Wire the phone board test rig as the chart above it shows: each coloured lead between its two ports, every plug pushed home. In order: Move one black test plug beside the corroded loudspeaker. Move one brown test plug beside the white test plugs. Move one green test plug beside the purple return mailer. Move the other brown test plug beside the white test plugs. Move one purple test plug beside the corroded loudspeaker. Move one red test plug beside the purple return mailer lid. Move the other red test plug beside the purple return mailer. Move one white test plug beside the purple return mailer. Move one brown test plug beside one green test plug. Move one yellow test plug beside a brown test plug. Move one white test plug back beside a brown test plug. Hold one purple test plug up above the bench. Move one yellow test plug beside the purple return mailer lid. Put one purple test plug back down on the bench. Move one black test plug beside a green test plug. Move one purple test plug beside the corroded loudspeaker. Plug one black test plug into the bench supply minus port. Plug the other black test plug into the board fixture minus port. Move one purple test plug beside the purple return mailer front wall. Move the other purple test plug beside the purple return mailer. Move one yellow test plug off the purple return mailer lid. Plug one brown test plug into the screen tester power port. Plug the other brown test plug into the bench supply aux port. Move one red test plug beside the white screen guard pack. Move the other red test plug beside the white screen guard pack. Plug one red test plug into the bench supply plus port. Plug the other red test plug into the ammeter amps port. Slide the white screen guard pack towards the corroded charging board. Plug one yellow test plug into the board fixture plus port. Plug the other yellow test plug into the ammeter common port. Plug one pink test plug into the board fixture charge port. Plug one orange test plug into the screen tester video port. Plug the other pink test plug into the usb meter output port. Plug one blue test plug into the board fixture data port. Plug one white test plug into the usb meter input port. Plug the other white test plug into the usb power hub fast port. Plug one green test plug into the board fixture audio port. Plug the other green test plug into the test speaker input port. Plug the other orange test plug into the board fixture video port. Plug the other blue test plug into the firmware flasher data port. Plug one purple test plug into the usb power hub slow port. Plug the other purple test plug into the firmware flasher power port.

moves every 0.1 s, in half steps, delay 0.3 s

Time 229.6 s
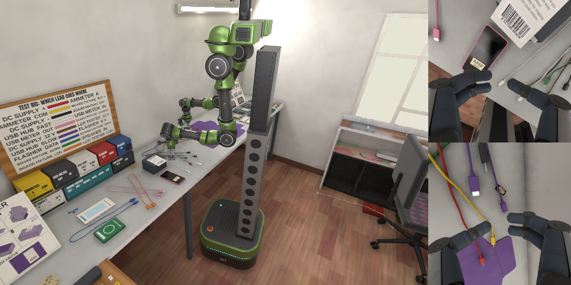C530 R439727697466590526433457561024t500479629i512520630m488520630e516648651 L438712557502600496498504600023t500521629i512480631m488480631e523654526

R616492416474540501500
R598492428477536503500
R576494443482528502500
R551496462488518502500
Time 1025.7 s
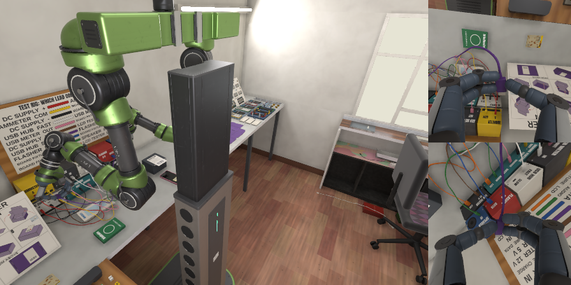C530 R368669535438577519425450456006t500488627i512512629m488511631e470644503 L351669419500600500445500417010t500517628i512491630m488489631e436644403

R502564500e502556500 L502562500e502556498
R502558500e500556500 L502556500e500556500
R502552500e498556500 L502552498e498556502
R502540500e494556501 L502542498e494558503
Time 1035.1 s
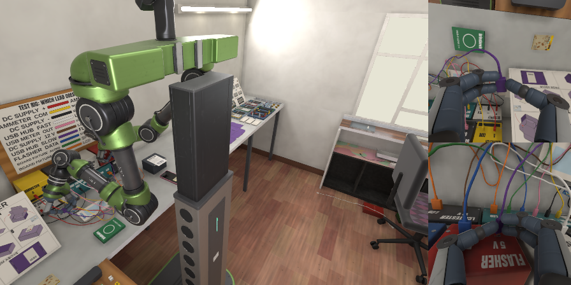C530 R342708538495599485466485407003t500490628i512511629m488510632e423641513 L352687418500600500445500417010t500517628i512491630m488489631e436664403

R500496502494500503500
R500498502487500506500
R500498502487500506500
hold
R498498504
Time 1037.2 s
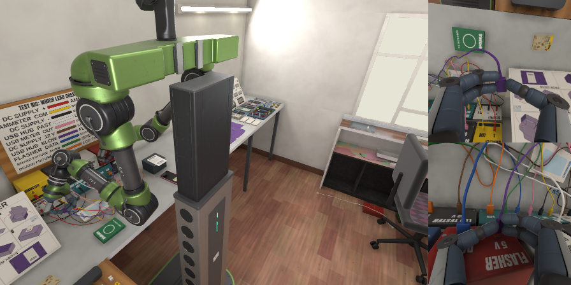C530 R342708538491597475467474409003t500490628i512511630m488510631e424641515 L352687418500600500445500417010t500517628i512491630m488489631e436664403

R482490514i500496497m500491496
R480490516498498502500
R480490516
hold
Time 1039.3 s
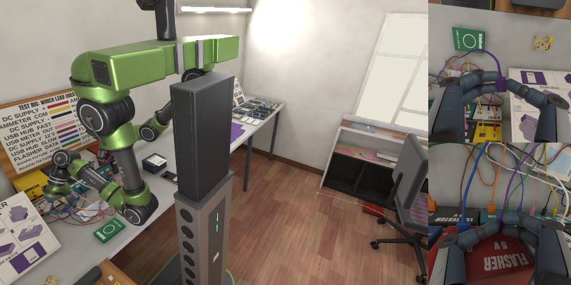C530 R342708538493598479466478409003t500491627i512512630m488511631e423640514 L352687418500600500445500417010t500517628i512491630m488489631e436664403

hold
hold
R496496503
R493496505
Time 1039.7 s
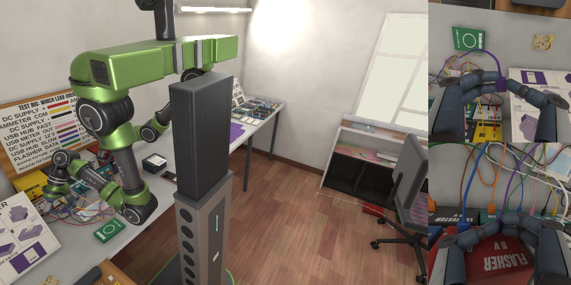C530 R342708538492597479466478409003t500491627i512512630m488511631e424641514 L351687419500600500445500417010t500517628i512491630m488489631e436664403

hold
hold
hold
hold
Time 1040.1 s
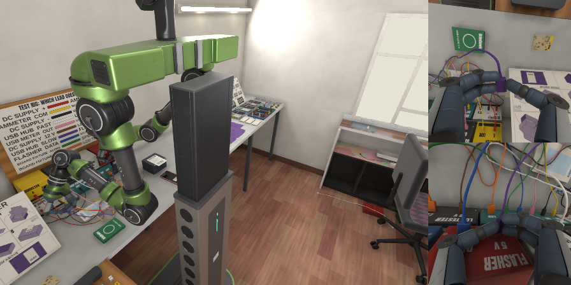C530 R342708538493597479467478408003t500491627i512512630m488511632e424641514 L352687418500600500445500417010t500517628i512491630m488489631e436664403

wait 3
R495494505496498501500i500496498
R495494505489498505500
R493494507479498509500
R493494509470498512500
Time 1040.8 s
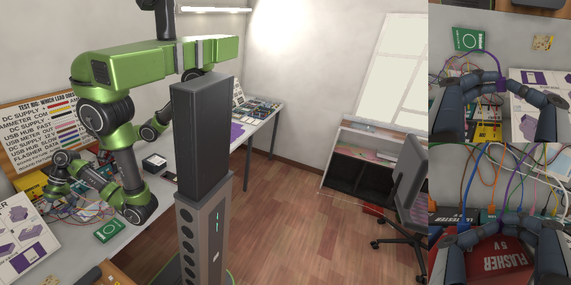C530 R342708538493597479466478408003t500491627i512512630m488511632e423641514 L352687418500600500445500417010t500517628i512491630m488489631e436664403

R493494509472498511500
hold
R491496509
R489496509500496500500
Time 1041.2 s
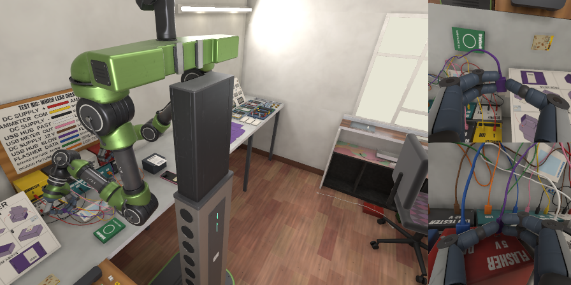C530 R341708538488594468467466412003t500490628i512512630m488510632e425641516 L352687418500600500445500417010t500517628i512491630m488489631e436664403

R489498509519496492500
R487498508536496486500
R487494508536496486500
hold
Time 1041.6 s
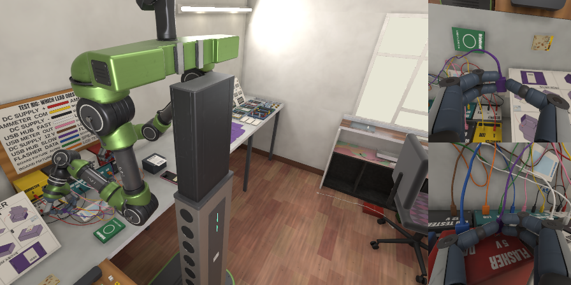C530 R341707538487593465467463413003t500490628i512512630m488510632e425641518 L352687418500600500445500417010t500517628i512491630m488489631e436664403

hold
R488492513502496500500
R486492514494496503500
R482490516487498506500
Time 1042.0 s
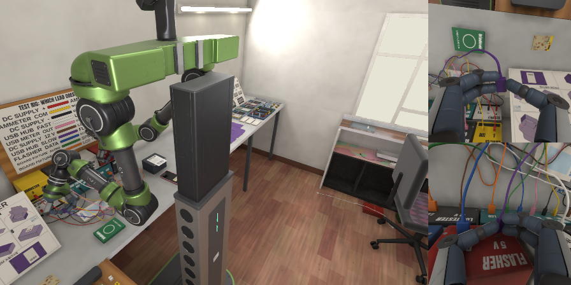C530 R341708538494598481466480408003t500491628i512512630m488511632e423640514 L352687418500600500445500417010t500517628i512491630m488489631e436664403

R480490518487498506500
R477492519
hold
hold
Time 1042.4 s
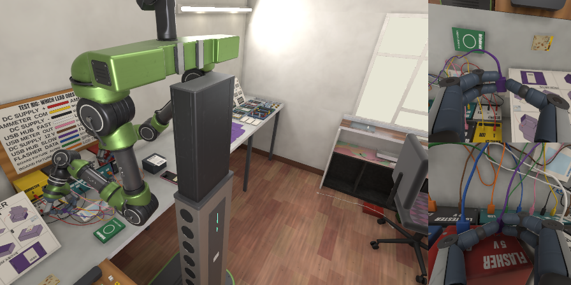C530 R341708538493597479466477409003t500491628i512512630m488511632e422640515 L352687418500600500445500417010t500517628i512491630m488489631e436664403

hold
hold
R479492520
hold
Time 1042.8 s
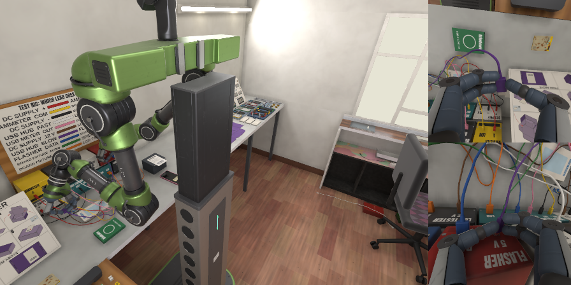C530 R341707538491597476466474410004t500491628i512513630m488511632e422640516 L352687418500600501445500417010t500517628i512491630m488489631e436664403

hold
R479496520
hold
R479494520
R484496516
R488496513
R490498513
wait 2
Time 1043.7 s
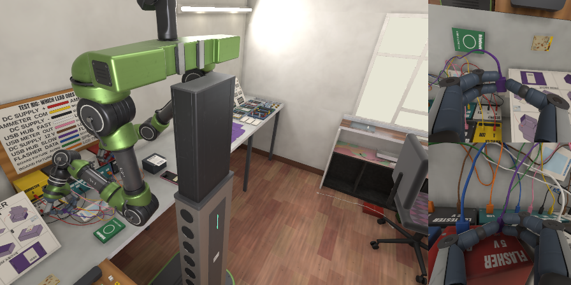C530 R341707538491597476466474410004t500491628i512513630m488511632e422640516 L352687418500600501445500417010t500517628i512491630m488489631e436664403

hold
hold
hold
hold
hold
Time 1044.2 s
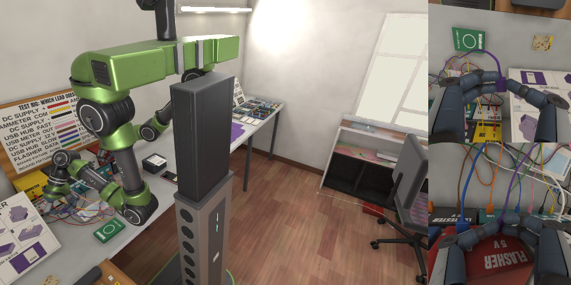C530 R341708538491597476466474410004t500491628i512513630m488511632e423641515 L352687418500600500445500417010t500517628i512491630m488489631e436664404

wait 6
R506496501
R521496491
R524498489
hold
Rt500502499i500498499m500494496
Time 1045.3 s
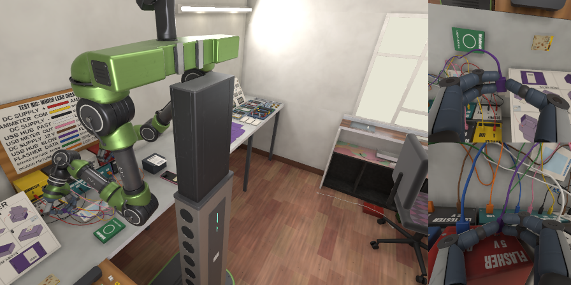C530 R341707538490597476466474410004t500490628i512512630m488510632e424641515 L352687418500600500445500417010t500517628i512491630m488489631e436664403

R509496495
hold
hold
hold
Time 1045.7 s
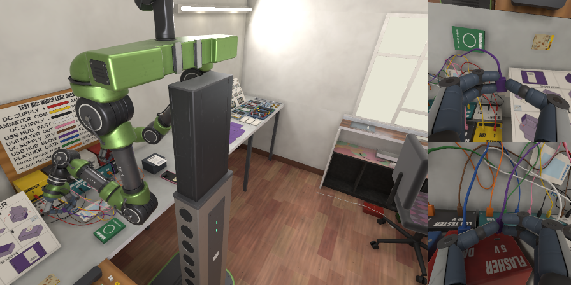C530 R344707537491596475467473409003t500490627i512512630m488510632e427644514 L351687419500600500445500417010t500517628i512491630m488489631e436664404

hold
R502498500
hold
hold
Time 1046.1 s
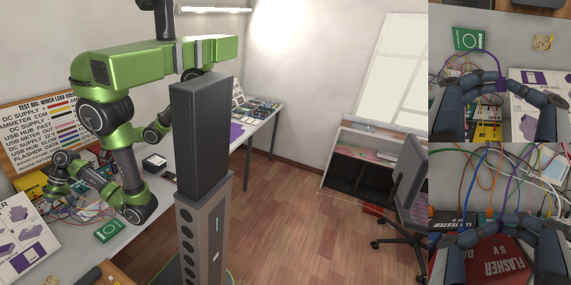C530 R344707536491596475467473409003t500490627i512512630m488510632e427644514 L351687419500600500445500417010t500517628i512491630m488489631e436664403

R511498493
R520496486
R531488482
R537478477
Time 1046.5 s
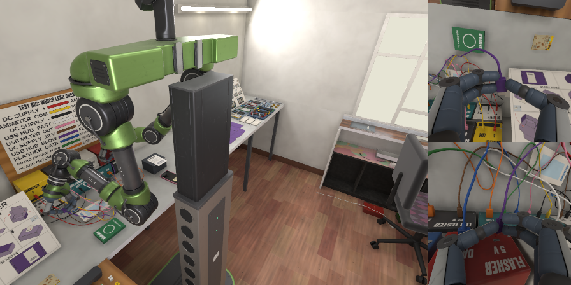C530 R344707536491596475467473409003t500490627i512512630m488510632e427644514 L352687418500600500445500417010t500517628i512491630m488489631e436664403

R540470475
R544470469
R552486458500498500500t500503499
R560506441502496500500t500504498i500497499m500493495
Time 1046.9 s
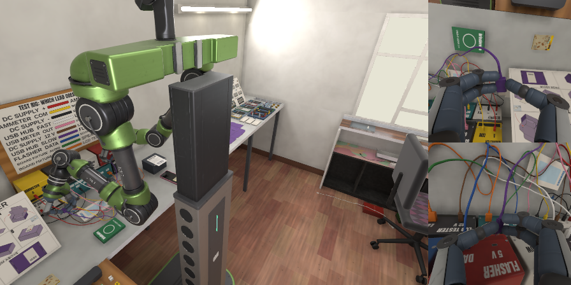C530 R348705533491596475467473409003t500490627i512512630m488510632e431647512 L351687419500600500445500417010t500517628i512491630m488489631e436664403

R569538422504496499500t500503499i500498499m500493496
R576562409504494499500m500494496
R587576404504494501500
R599578408504494501500
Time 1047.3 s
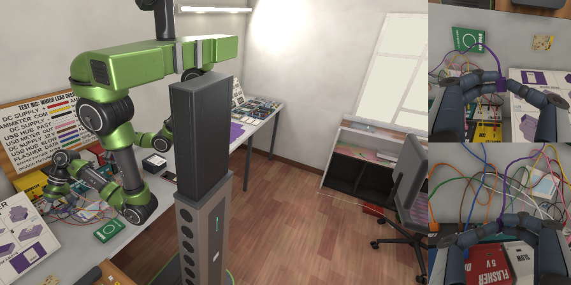C530 R356704526491597476469474409003t500490627i512512630m488510632e439653509 L351687419500600500445500417010t500517628i512491630m488489631e436664403

R612572416504494501500
R623564423504494501500
R632558430504492501500
R633556436504494501500
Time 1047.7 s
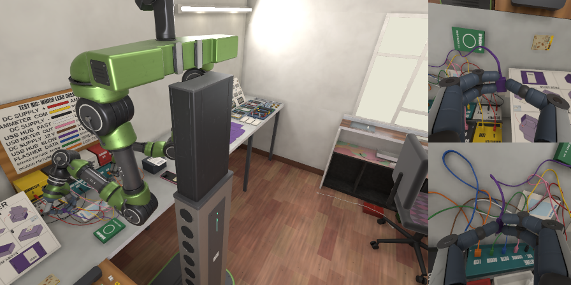C530 R370716511492597478471477407003t500490628i512512630m488510632e454660503 L352687418500600500445500417010t500517628i512491630m488489631e436664403

R620564447504494501500
R596576458
R562578474
R534572484500498500500
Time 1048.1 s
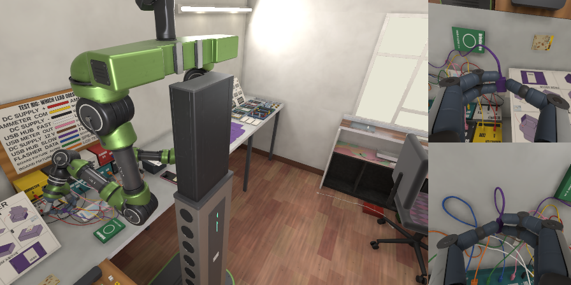C530 R391726500492598481475479405003t500490628i512512630m488510632e474664500 L352687419500600500445500417010t500517628i512491630m488489631e436664403

R515560494
R506546497
R502530498
hold
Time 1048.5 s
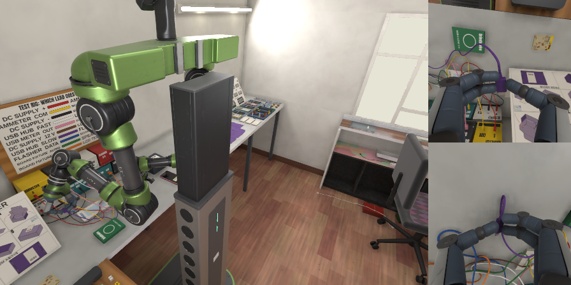C530 R401738495492598482476480405003t500490628i512512630m488510632e485665500 L352687419500600500445500417010t500517628i512491630m488489631e436664403

Rt500504498i500497500m500493496
Rt500505497m500492496
Rt500506497i500496500
hold
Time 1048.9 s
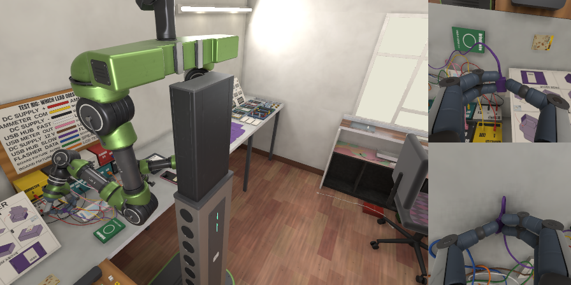C530 R401742495492598481477480405003t500490628i512511628m488510632e485665500 L352687419500600500445500417010t500517628i512491630m488489631e436664403

hold
R504488501
R508472501
R529460506500502500500
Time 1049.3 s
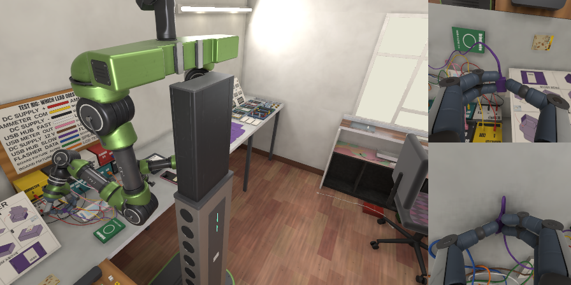C530 R401742495492598481477480405003t500490628i512511628m488510632e485665500 L352687419500600500445500417010t500517628i512491630m488489631e436664403

R557458509t500504499i500498499m500493496
R587470515500504500500
R606484520500506500500t500504498i500497498
R616494521500506500500
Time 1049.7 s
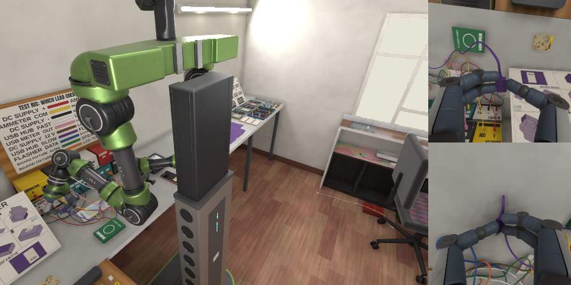C530 R403738495492598481476480405003t500490628i512511630m488510632e486665501 L351687419500600500445500417010t500517628i512491630m488489631e436664403

R618498523500508500500t500503498
R609500528500510500500
R592504536500512500500
R546510546500516500500
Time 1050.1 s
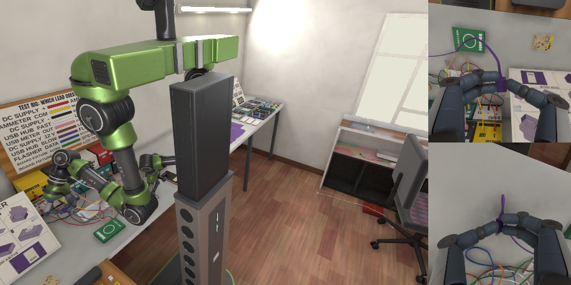C530 R420735499492598481473480406003t500490628i512511630m488510632e502663502 L352687419500600500445500417010t500517628i512491630m488489631e436664403

R497514552500520500500
R457518555500522500500
R441520553502522500500
R442520547502518500500t500504498
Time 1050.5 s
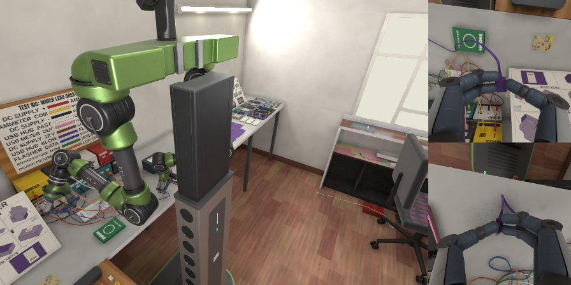C530 R432736505490598482467479408003t500490628i512511630m488510632e516659502 L352687419500600500445500417010t500517628i512491630m488489631e436664403

R451520538502512500500i500498499
R462520529
R473520521500504500500
R484514512
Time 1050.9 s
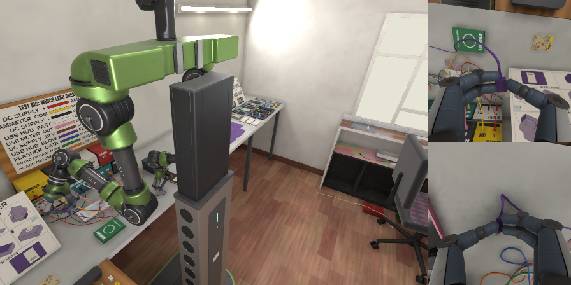C530 R424739513488598483456480412003t500490628i512511630m488510632e508662498 L351687419500600500445500417010t500517628i512491630m488489631e436664403

hold
R498506502502500500500i500497500
Rt500505497m500492495
Rt500506497i500496500m500491495
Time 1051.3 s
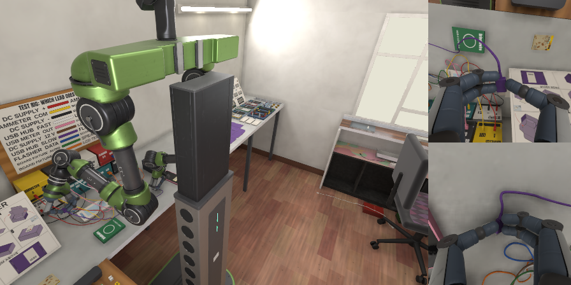C530 R419742516488598483454479413003t500490628i512511629m488510632e501663498 L352687419500600500445500417010t500517628i512491630m488489631e436664403

hold
Ri500496499
hold
R502506498t500503498i500498499m500495497
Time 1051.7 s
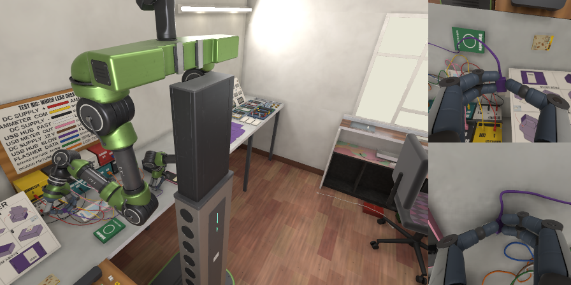C530 R419742517488598484454480413003t500490628i512511629m488510632e500663498 L352687418500600500445500417010t500517628i512491630m488489631e436664403

R502508498t500501500i500499500m500499500
R502510498t500499500i500501500m500501500
Rt500497500i500503501m500503500
Rt500496500i500504501m500504500
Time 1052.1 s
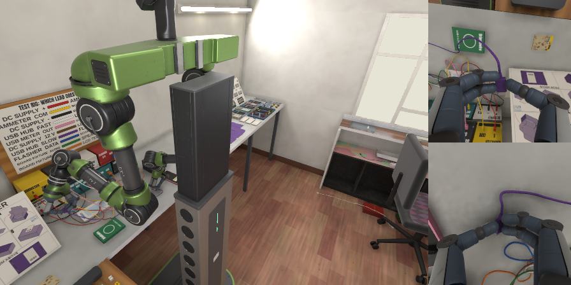C530 R419742517488598484454480413003t500490627i512511628m488510632e500663498 L352687418500600500445500417010t500517628i512491630m488489631e436664403

Rt500491501i500508501m500511500
R500504498504500497500t500490502i500506501m500511500
R500500498513500494500t500489503i500504501m500508499
R502500498517500490500t500490504m500502499
